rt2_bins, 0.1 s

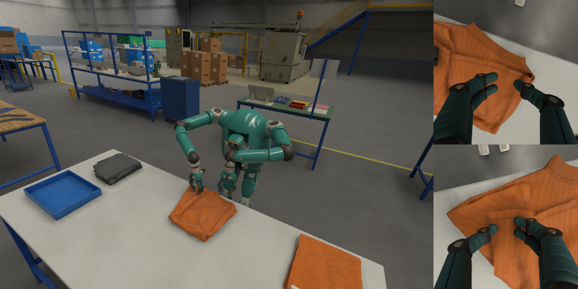R 511 -80 29, 2 12 -99, 15 98 13, 26, tips 0 -22 146, 12 21 147, -12 21 147. L 492 123 103, 10 -1 -100, -27 96 -3, 26, tips 0 22 145, 12 -21 147, -12 -21 147. Base. Camera 1376 554 909, -77 -45 -45, -52 85 5

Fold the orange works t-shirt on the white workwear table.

0 128 129 127 128 128 128 201 128 128 128 128 128 128 128 128 128 128 128 128 128 128 128 202 128 128 128 128 128 128 128 128 128 128 128 128
